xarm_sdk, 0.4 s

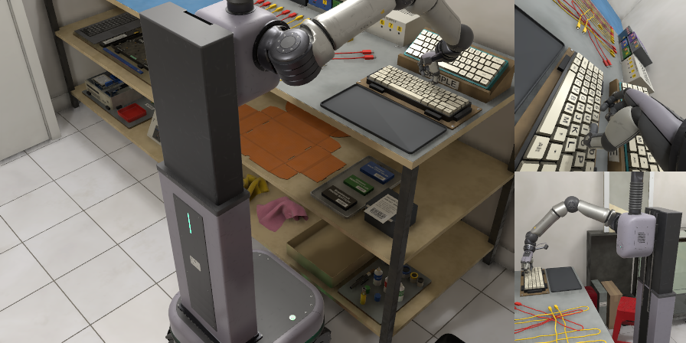R 579 -177 51, 0 0 -100, 41 91 0, 16, tips 14 19 91, 14 60 92, 5 36 62, -8 34 55. Base. Camera -784 -1043 976, 50 60 -62, 75 -66 -4
arm.set_servo_cartesian([578.8, -177.2, 51.5, -180.0, -0.2, 155.8])
arm.set_gripper_position(170)
arm.move_thumb(14.2, 19.4, 90.8)
arm.move_index(14.2, 60.0, 91.7)
arm.move_middle(5.3, 36.3, 62.3)
arm.move_ring(-8.2, 33.6, 55.4)
base.move(0.0, 0.0, 0.0)

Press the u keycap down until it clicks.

arm.set_servo_cartesian([577.9, -188.5, 51.4, -180.1, 0.0, 111.7])
arm.set_gripper_position(165)
arm.move_thumb(14.2, 19.6, 90.6)
arm.move_index(14.2, 59.5, 91.8)
arm.move_middle(5.3, 36.3, 62.6)
arm.move_ring(-8.1, 33.7, 55.1)
